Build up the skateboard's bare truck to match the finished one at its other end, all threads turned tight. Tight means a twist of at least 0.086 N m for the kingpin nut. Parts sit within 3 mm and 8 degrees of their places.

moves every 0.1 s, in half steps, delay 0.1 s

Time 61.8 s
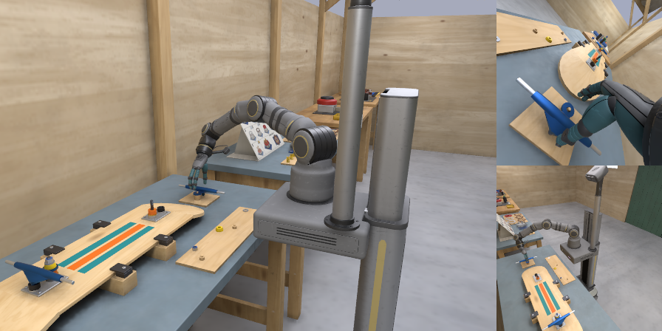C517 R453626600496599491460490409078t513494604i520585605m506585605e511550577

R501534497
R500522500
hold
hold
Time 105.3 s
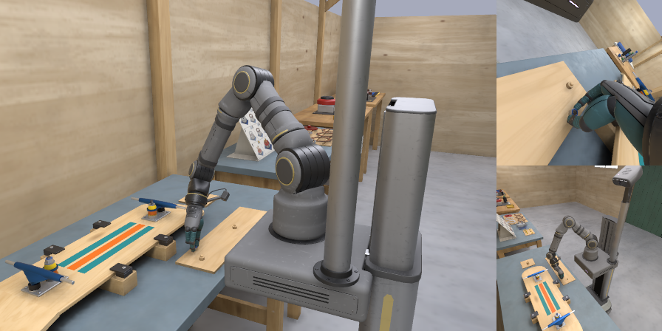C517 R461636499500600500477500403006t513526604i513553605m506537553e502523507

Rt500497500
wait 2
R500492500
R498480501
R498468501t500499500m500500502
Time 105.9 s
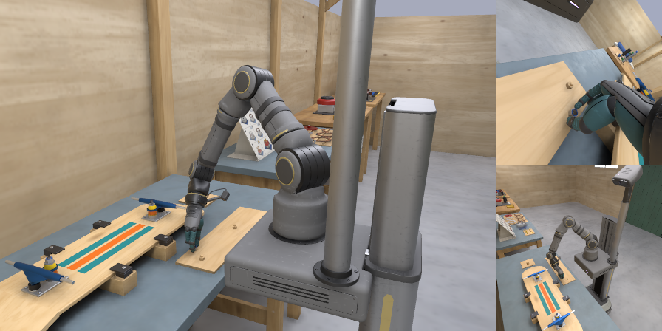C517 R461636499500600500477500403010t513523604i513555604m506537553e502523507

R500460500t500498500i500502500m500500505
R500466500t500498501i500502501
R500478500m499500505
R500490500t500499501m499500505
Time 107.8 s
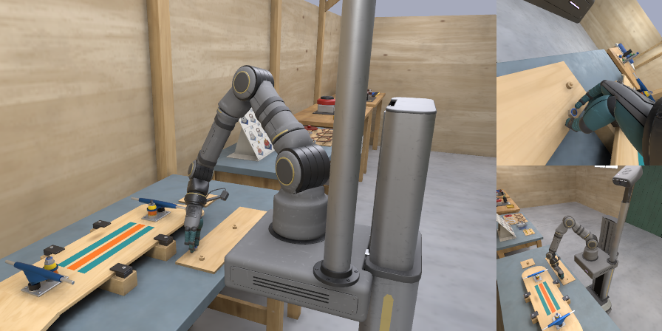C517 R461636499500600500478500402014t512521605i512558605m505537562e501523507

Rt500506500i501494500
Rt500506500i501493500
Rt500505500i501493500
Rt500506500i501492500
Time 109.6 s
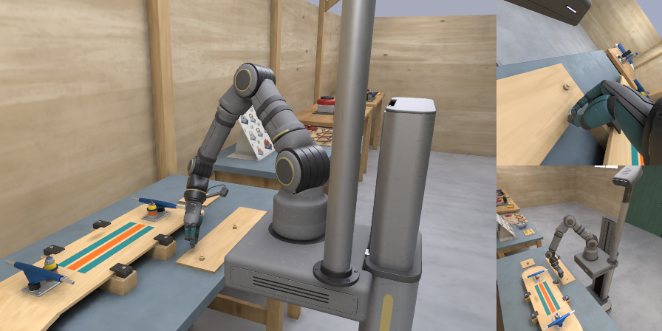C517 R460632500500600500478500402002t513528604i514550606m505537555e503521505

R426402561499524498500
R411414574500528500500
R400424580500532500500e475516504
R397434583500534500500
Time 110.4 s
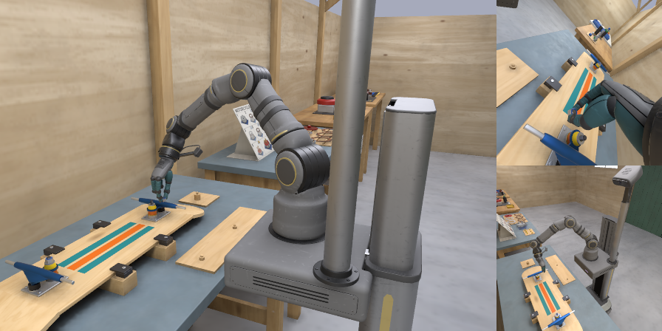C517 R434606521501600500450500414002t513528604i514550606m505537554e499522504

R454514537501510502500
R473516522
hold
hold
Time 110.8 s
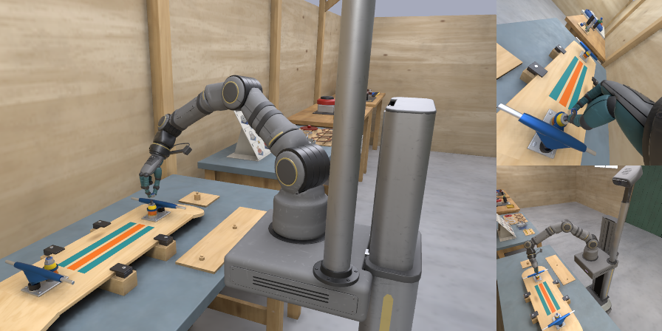C517 R425607528500600500444500417002t513528604i514550606m505537554e494529507

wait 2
R500498500
Re501502497
Rt503515495m500501499e502506495
R500498500e503512494
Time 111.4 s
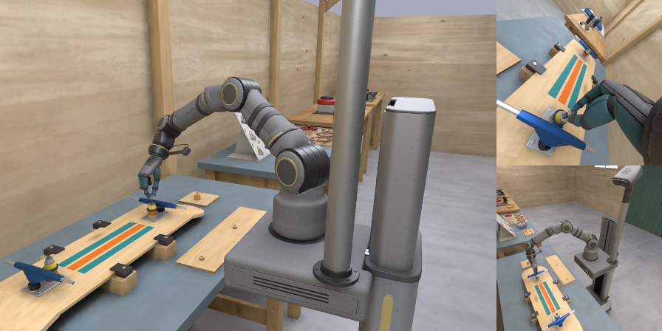C517 R425607529500600500443500418002t513528604i514550606m505537554e494530508

Re503518494
Re505522493
Re507528492
Re507532492
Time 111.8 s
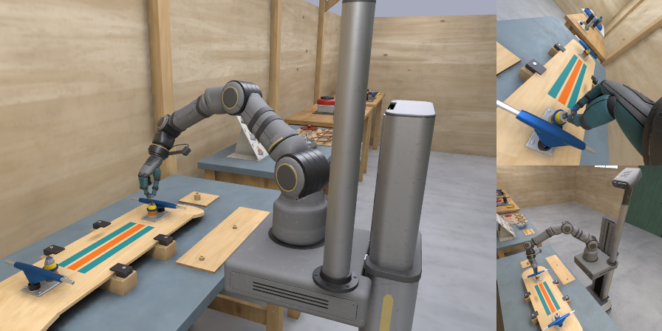C517 R425607529500600500443500418003t514528605i514550606m505538553e494532507

Re509536491
Re509538491
Re507540492
Re507542492
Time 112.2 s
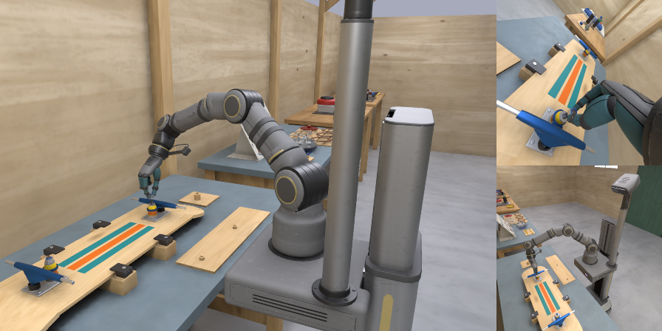C517 R425607529500600500443500418003t514528605i514550606m505538553e495538505

Re506544490
Re504546491
Re505546493
Re503544494
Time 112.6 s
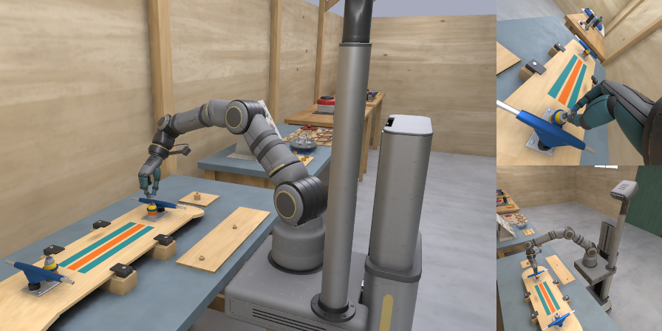C517 R425607529500600500443500418003t514528605i514550606m505538553e496545504

Re504540495
Re503536496
Re501530497
R501502502
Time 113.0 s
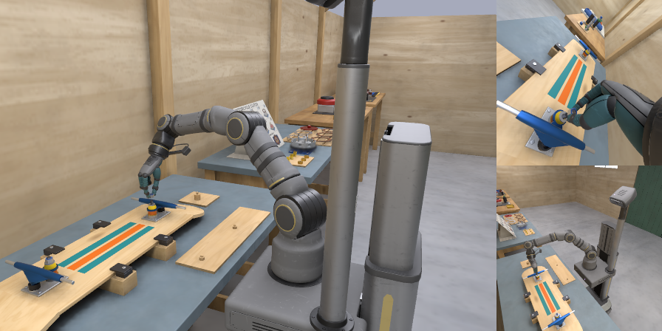C517 R425607529500600500443500418003t514528605i514550606m505538553e497552503

Re499516498
hold
hold
hold
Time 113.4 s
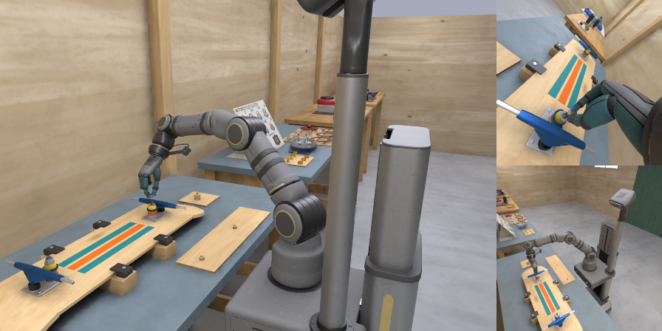C517 R425607529500600500443500418003t514528605i514550606m505538553e497555503

R500500500
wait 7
R500504500
R499508503
R499514503
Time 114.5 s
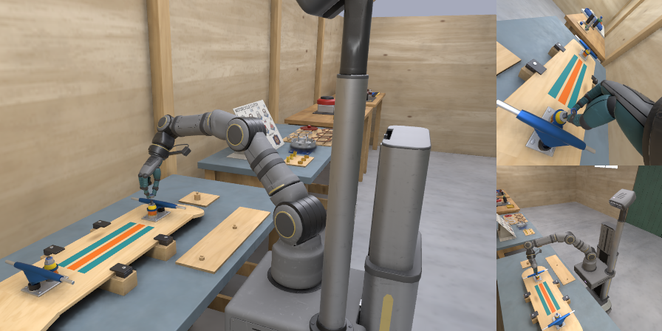C517 R425608529500600500443500418003t514528605i514550606m505538553e497555502

R499516503
R500516500
R500514500
hold
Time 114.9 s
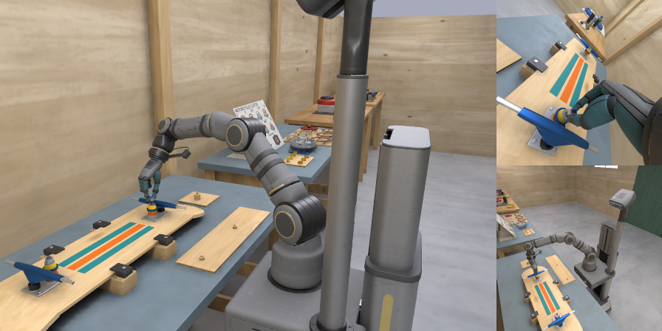C517 R425610529500600500443500418003t514528605i514550606m505538553e497555503

hold
hold
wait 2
R500504500
R500506500i502486495
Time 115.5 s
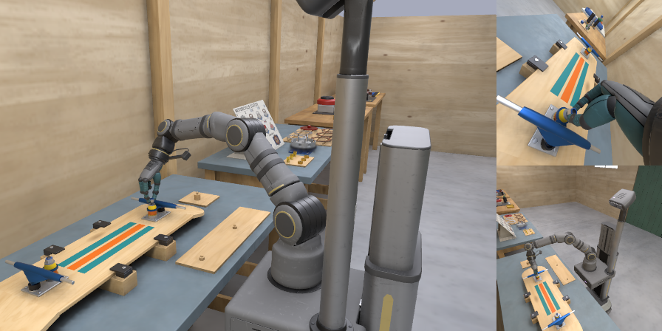C517 R425611529500600500443500418003t514528605i514550606m505538553e497555503

R500508500
R500506500
R500504500500502500500
R501502502500508500500t501514495i501487495
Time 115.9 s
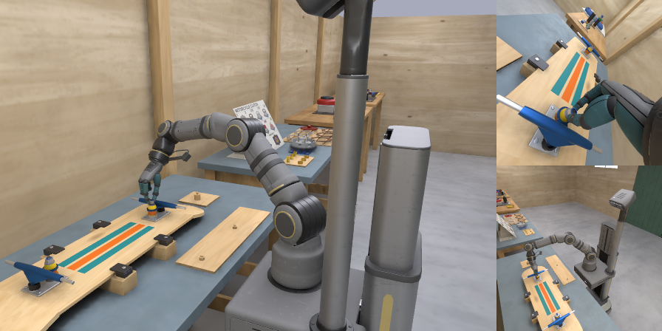C517 R425612529500600500443500418003t514529605i514550606m505538553e497555503

R501502502500520500500
R501502502500536500500
R501502502500562500500
R501502502500584500500
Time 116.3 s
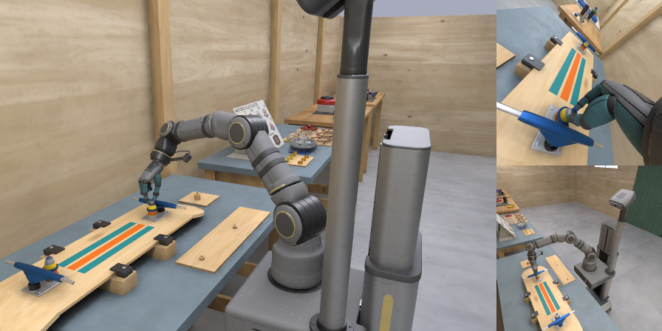C517 R425612529500600500434500425003t514529604i513550606m505538553e498553502

R501502502500606500500
R504502503500620500500
R504502503500628500500
R504502503500630500500
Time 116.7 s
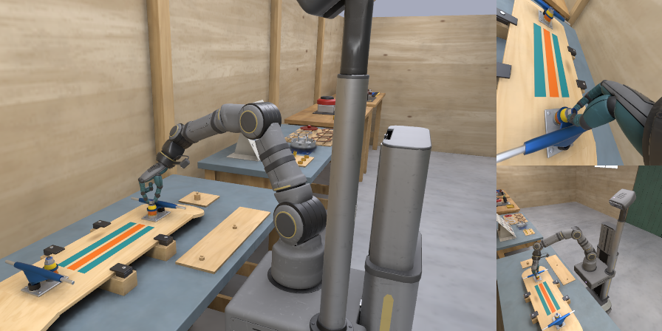C517 R425612529500600500403500474003t514529604i513550606m505538553e506544493

R504502503500622500500
R503502501501614502500
R503502501503608501500
R502502499503606501500
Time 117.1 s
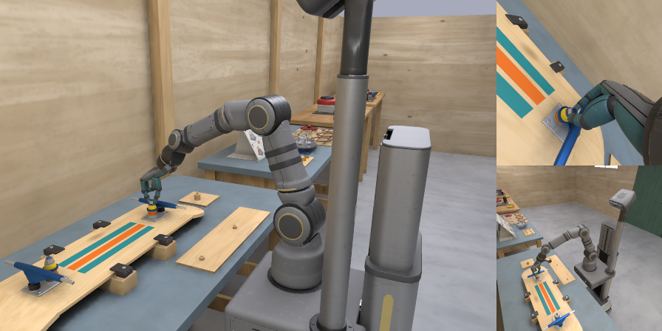C517 R426612529501600499409501541002t514530604i513551606m505538553e510538480

R500502500502606499500t500512496i502485495
R500500500502614499500
R501500502502622499500
R501500502504630498500
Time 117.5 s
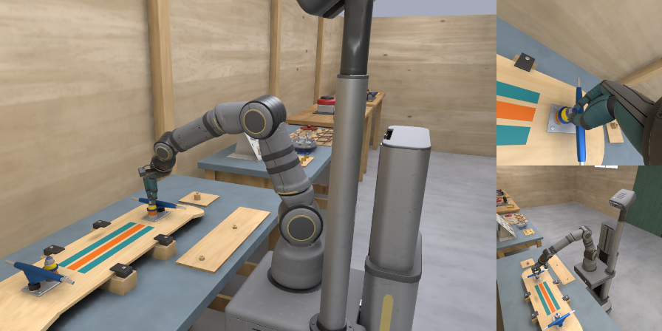C517 R426612528500600498448502585002t513530604i513551606m505538553e507538473

R501500502504632498500
R502500499504632498500
R502502499504630498500
R501502497503620496500
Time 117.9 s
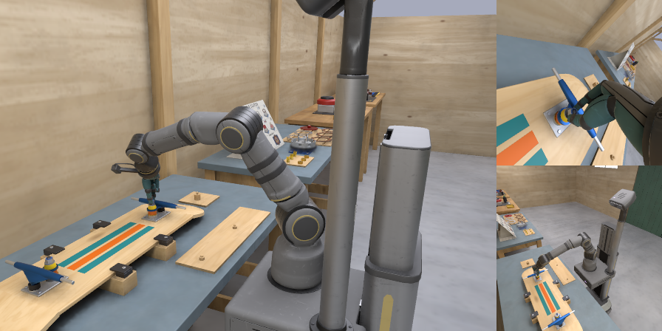C517 R426612528499600499518501598003t513528604i513550606m505538553e494545467

R501502497501602497500
R501502497501568497500
R502502499499536498500
hold
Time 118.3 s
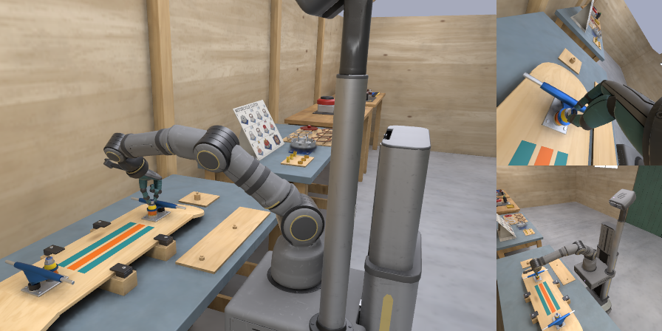C517 R426612528499600501565500576003t513528604i513550606m505538553e481556469

hold
hold
R500502500499496498500t501510497i502490497
R498502501499488498500t500504499i500497499
R498502501499470498500t500499500i500501500
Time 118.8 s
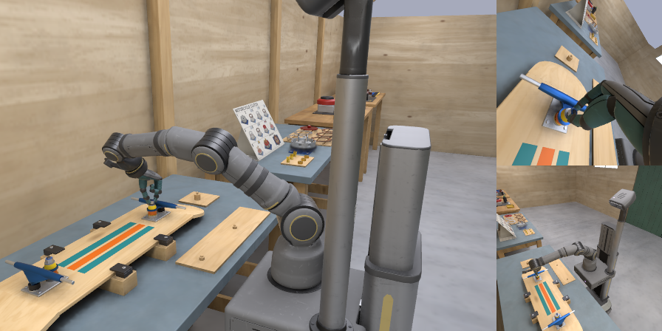C517 R426612528499600501567500574003t513528604i513550606m505538553e479558470

R498502501499446498500t500499500i500501500
R501500502499414498500t500498500i500502500
R501498502500386500500t500498500i500502500
R501498502500368500500t500494500i500506500m500500501
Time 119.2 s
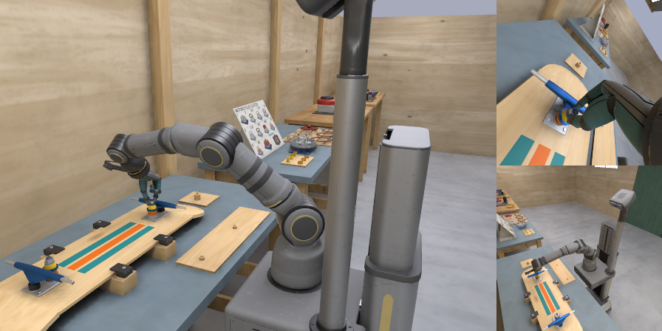C517 R425613528500600500547500588006t513526605i513552606m505538553e484553468

R500500500500360500500t500494500m500499505
R500502500500358500500t500496500m500499504
R500500500500360500500t500499500i500501500m500498506
R500498500501370502500t500501500m500499505
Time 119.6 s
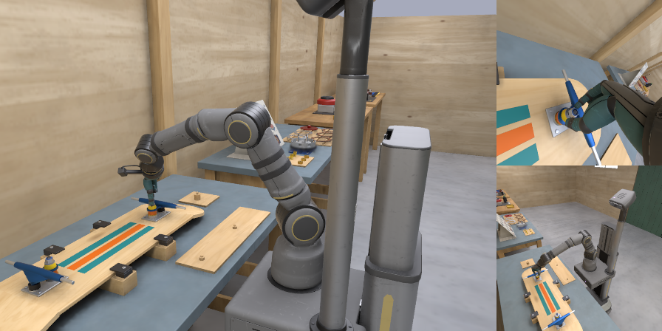C517 R425613528501600499475501597014t513520605i513558606m505537556e500541469

R499496503501382502500
R500496504501392502500
R498498505501394502500m500500502
R497496504499394503500
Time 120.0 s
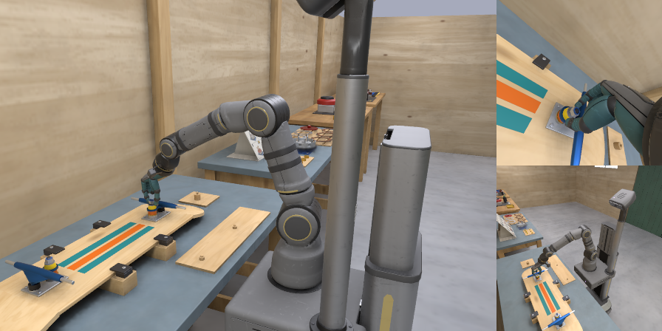C517 R426613528502600500419501558013t513521605i513558606m505536561e510538476

R495498503497384504500
R495496503496374502500
R495496503496362502500
R496498502496358502500
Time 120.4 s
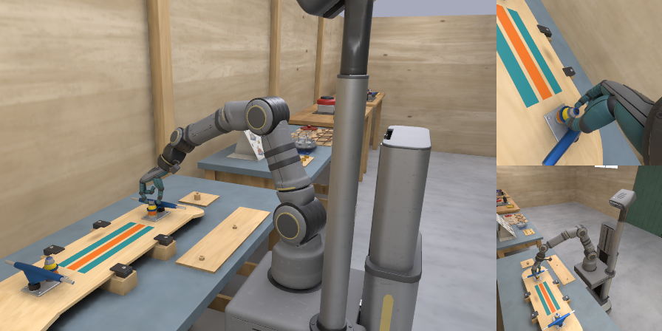C517 R425613528502600501400502500013t513521605i513558606m505536562e509540486

R498500501496366502500
R501500502496384502500
R501500502496416502500
R501500502498452501500
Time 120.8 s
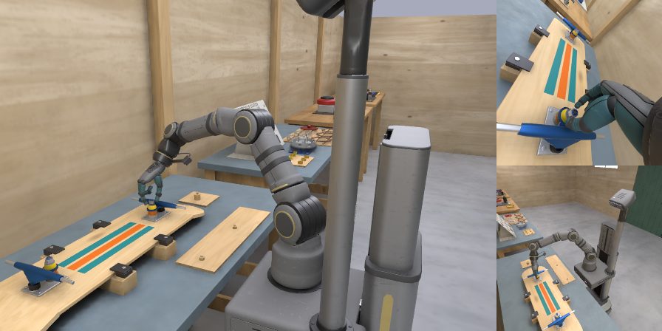C517 R425613528500600501427501431013t513521605i513558606m505536562e501550500

hold
hold
hold
Rt500501500i500498500
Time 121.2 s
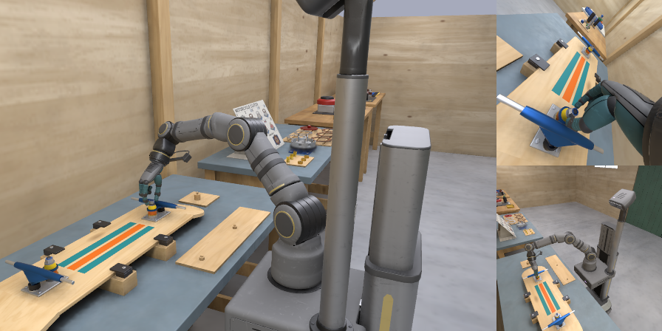C517 R425613529500600500443500418013t513521605i513558606m505536562e498555504

R500500500500502500500t500506500i500493500
R500498500500504500500
R500498500500506500500t500506500i500493500
R500498500500508500500t500505500i501493500
R500500500500510500500t500502499i501497499
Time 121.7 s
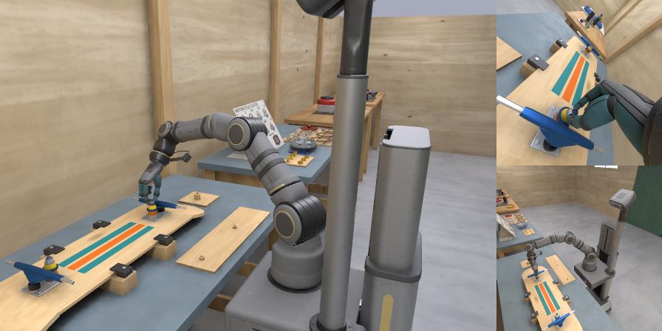C517 R425612528500600500442500419005t513526605i513552606m505536562e498555503

R500500500500516500500t500505498i501493497
R501500502500534500500t501510496i502489495m500500498
R501500502500556500500t501513496i502486495m500500497
R501498502500588500500
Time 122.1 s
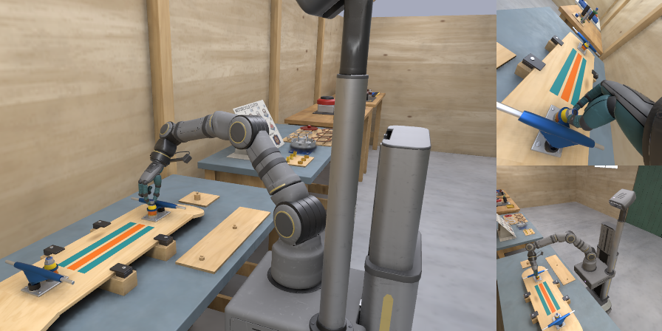C517 R425613528500600500435500424003t513527604i513550605m505536562e499553502

R503498501500614500500m500500497
R503498501500630500500t502512496m500500497
R503500501500636500500i502488496
R503500501500628500500
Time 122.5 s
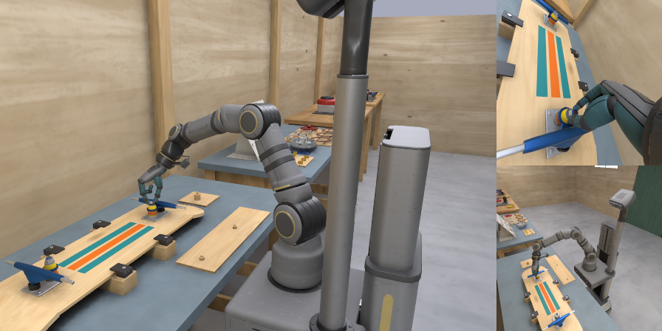C517 R425613528500600500405500470003t512528604i514549606m506536558e507543492

R503500501500620500500t503512496i502487495m500500497
R502498499501610502500
R502500499501606502500
R499500498503604501500
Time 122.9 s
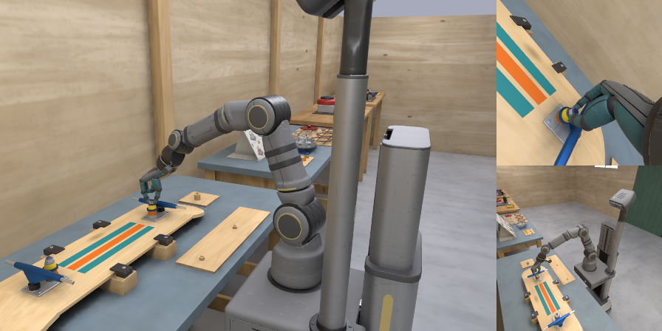C517 R425613529501600499408501538002t512529604i514551606m506536555e510538480

R499500498502610499500t503510497m500501498
R500498500504622498500
R500498500504632498500
R500498500504640498500
